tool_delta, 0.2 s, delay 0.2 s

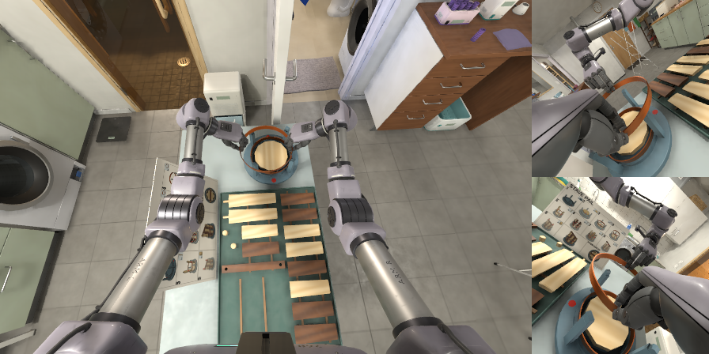R 110 678 389, -20 98 1, -98 -20 1, 0, tips 15 43 124, 21 55 125, 5 55 126, -12 43 56, -28 40 51. L -106 679 391, 20 98 -1, -98 20 1, 0, tips 15 -41 123, 21 -52 125, 5 -52 125, -12 -43 56, -28 -40 51. Base. Head 0 69. Camera 856, 0 93 36, 100 0 0

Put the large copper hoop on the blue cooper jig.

R501500500500500500500t505530484i499484493m500483490r500500500l500500500 L501501500500500500500t505471485i498519491m500513493r500500500l500500500 B538507473
